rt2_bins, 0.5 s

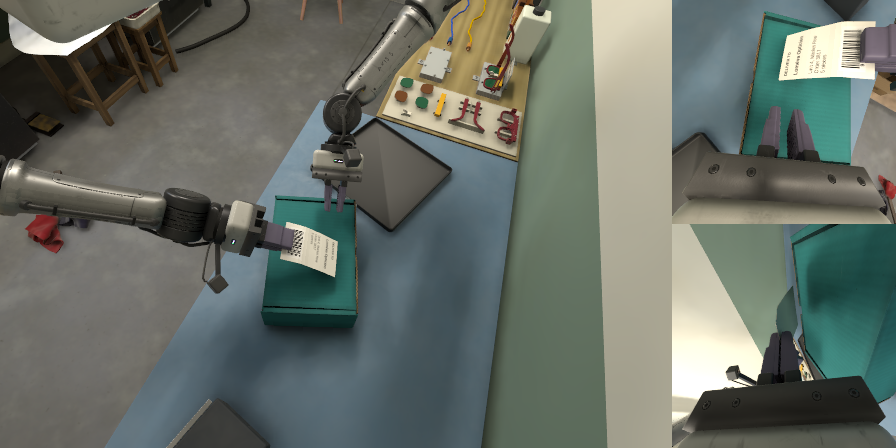R 138 -3 161, 80 51 -31, -26 -17 -95, 0. L 150 128 136, 41 -62 -67, -82 -57 2, 13. Base. Camera 358 -226 723, -26 46 -85, 80 59 8

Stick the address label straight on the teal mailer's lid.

0 127 143 126 128 127 135 255 128 128 128 128 128 128 220 128 128 128
